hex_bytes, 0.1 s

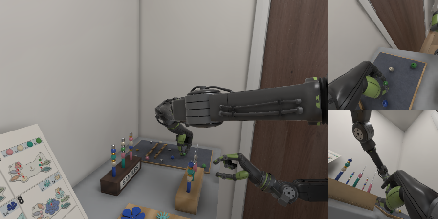R 200 345 647, -94 26 20, -21 -95 23, 15, tips 15 26 125, 15 68 125, 7 43 74, -10 40 66, -22 39 60. L 97 365 816, 0 100 -1, -74 -1 -67, 3, tips 15 -34 124, 16 -59 125, 7 -44 69, -10 -40 61, -21 -40 55. Base. Camera 404, 1 21 98, 100 -3 0

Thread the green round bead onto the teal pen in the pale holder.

800800800800800800D8F800800800800800800800800800800800800800800800869855760800800880FFF800800800800800800800800800800800800800800800800800800
